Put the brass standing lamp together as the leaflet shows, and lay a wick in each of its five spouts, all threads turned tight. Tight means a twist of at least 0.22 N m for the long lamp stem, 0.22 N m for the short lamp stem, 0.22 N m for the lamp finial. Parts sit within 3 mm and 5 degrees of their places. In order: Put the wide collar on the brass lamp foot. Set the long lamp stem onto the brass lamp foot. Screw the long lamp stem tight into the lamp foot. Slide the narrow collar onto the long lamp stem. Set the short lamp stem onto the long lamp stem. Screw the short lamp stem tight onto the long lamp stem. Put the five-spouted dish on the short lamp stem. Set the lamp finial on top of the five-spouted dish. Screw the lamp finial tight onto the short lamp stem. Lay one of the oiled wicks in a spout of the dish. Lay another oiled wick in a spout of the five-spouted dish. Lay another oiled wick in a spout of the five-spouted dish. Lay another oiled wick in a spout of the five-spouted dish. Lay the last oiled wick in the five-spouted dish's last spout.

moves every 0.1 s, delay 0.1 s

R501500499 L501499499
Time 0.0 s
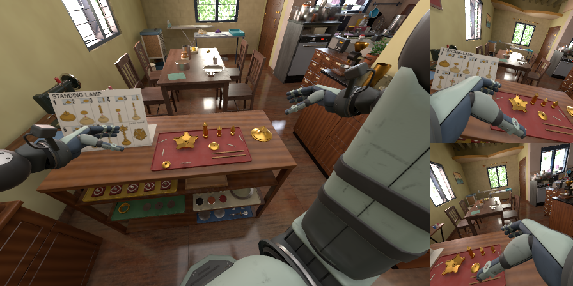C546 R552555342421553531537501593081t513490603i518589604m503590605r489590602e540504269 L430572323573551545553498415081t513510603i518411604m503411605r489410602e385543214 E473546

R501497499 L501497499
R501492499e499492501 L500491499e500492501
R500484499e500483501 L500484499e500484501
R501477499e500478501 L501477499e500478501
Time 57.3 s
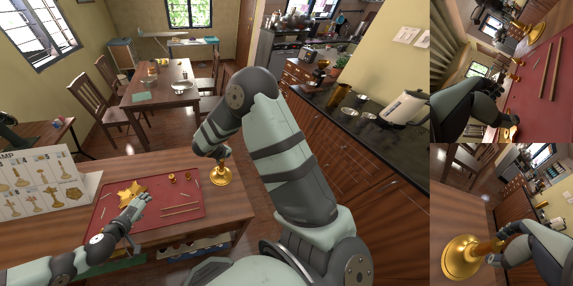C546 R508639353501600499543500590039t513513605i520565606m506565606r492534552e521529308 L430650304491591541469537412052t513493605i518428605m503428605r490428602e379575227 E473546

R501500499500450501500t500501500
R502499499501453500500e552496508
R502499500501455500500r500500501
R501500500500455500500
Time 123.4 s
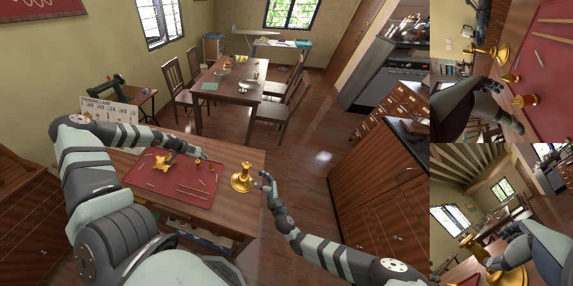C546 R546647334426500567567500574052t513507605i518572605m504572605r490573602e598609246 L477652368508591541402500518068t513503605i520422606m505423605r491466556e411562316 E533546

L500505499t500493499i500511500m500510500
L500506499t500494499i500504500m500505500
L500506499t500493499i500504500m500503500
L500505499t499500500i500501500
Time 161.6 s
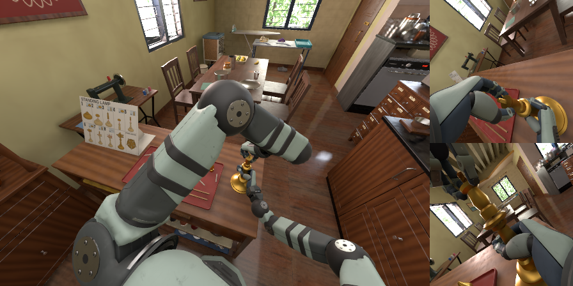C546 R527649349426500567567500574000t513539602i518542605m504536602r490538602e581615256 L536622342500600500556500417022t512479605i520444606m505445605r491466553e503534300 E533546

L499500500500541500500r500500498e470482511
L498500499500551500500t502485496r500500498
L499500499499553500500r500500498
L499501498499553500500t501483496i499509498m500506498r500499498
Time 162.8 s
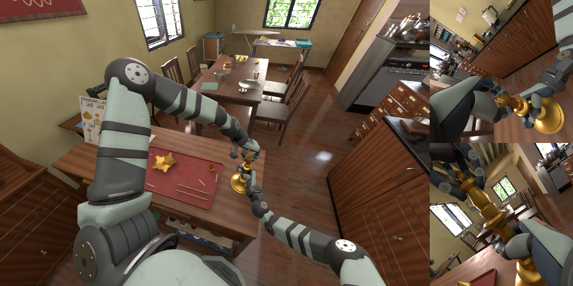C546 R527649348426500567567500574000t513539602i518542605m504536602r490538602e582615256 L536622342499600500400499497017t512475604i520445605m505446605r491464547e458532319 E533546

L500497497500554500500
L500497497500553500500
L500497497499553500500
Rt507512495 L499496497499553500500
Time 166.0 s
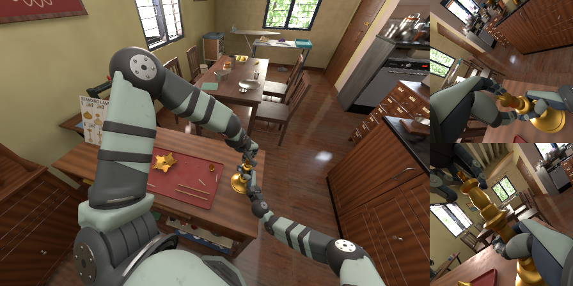C546 R527649349426500567567500574000t513539602i518542605m504536602r490538602e581615256 L536622342499600500439499421038t513486604i520435606m506435605r491466555e471526313 E533546

L502498499501446499500
L501498499501446500500
L501499499501446500500
L501500499501446500500
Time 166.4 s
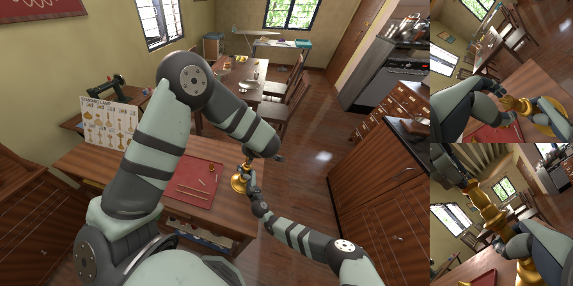C546 R527649349426500567567500574000t513539602i518542605m504536602r490538602e581615256 L536622342500600500502500400038t513486604i520435606m506435605r491466555e487526305 E533546

L501500498500450500500
L501499498500469500500
L500499498500488500500
hold
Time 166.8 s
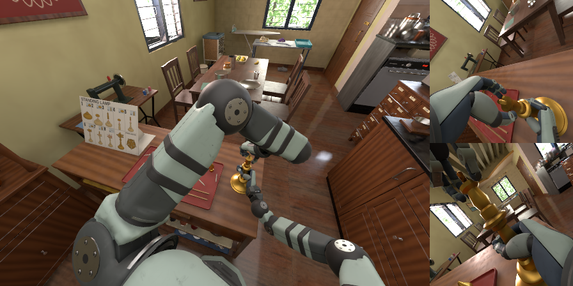C546 R526649349426500567567500574000t513539602i518542605m504536602r490538602e581615256 L536622342500600500557500418038t513486604i520435606m505435605r491466555e503535300 E533546

L499500499
hold
L500501498
L500501498t500499501i500502500m500501501
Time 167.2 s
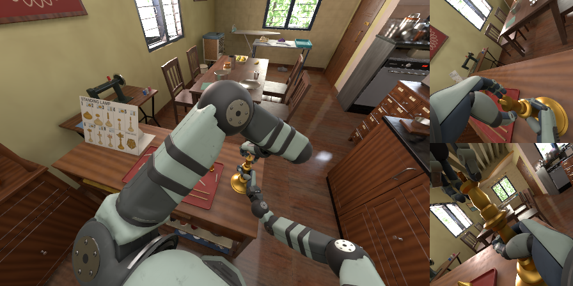C546 R527649349426500567567500574000t513539602i518542605m504536602r490538602e581615256 L536622342500600500557500418038t513486604i520435606m505435605r491466555e503535300 E533546

L500501498t500496501i500506500m500504501
Lt500495500m500505500
Lt500495500i500506500m500506500
Lt500495500i500506500m500506500
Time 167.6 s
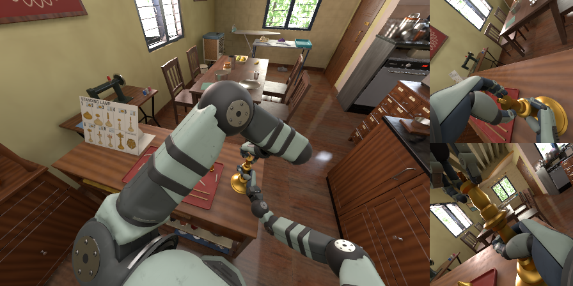C546 R527649349426500567567500574000t513539602i518542605m504536602r490538602e581615256 L536623342500600500557500418030t513483605i520441606m505439606r491466555e503535300 E533546

Lt500496500i500506500m500506500
Lt500501500i500506500m500506500
Li500501500m500506500
Lt500495499i499503499m500502499
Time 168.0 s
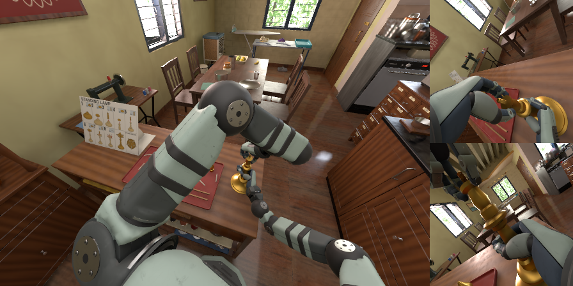C546 R527649349426500567567500574000t513539602i518542605m504536602r490538602e581615256 L536623342500600500557500418024t513482605i520445606m506446606r491466555e503535300 E533546

Lt501487497i499506498m500503498r500500499
Lt501481495i499509497m499505496r500500497
Lt501483496m499506497
L500498499500504500500m500507497
L499498499500522500500t501484496r500500498
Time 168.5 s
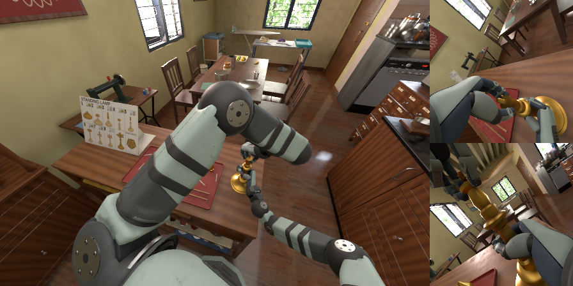C546 R527649349426500567567500574000t513539602i518542605m504536602r490538602e581615256 L536623342500600499556500417020t513479604i521446605m505446605r491466552e503535300 E533546

L499498499500541500500i498509498r500500498
L499498499500550500500e461480514
L499499499500552500500t501483495i498510497m499508497r500499498
L499499499499553500500r500499498
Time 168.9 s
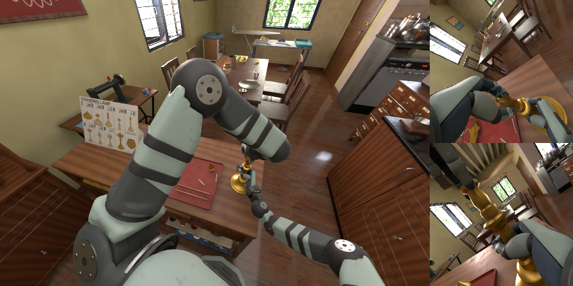C546 R527649349426500567567500574000t513539602i518542605m504536602r490538602e581615256 L536623342500600500491500400019t513478604i521446606m505446605r491466550e488527305 E533546

L499499498499553500500r500499498
L499499498500553500500r500499498
L499499498500553500500t500484496i498512496m500506498
L499499498499554500500
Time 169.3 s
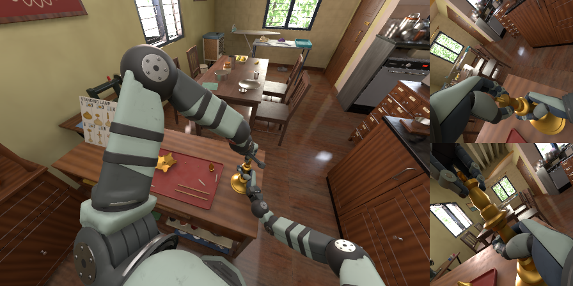C546 R527649349426500567567500574000t513539602i518542605m504536602r490538602e581615256 L536623341499600500424499434016t513476604i521446606m505448605r491464547e466527314 E533546

L499499498499554500500
L500499498499554499500
L500499498499554500500i497513496m500508497r500499500
L500499498499554500500
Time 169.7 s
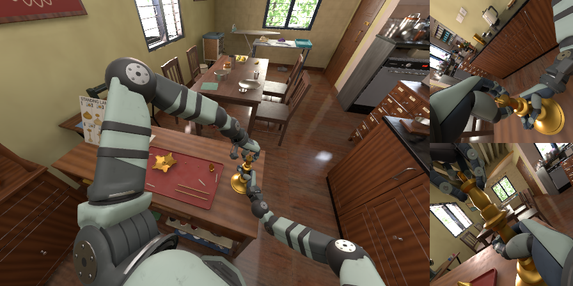C546 R527649349426500567567500574000t513539602i518542605m504536602r490538602e581615256 L536623341500600500400500497016t511475604i521447606m505447605r491464547e458532320 E533546

L500499497499553500500
L499498497500553500500
L499498497500553500500t504485495i498511496
L499498497499553500500
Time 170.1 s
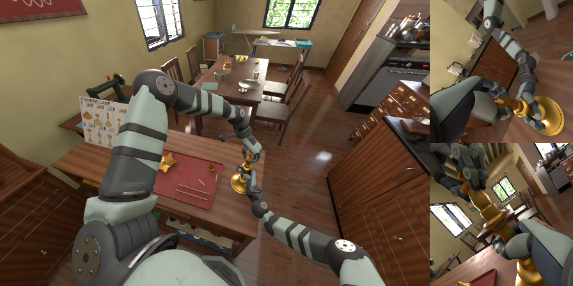C546 R527649348426500567567500574000t513539602i518542605m504536602r490538602e581615256 L536623341500600501434500575016t511476604i521448605m505448605r491463547e470541323 E533546

L499497497499553500500
L499497497500553500500
L499497497500553501500
L499497497500553501500
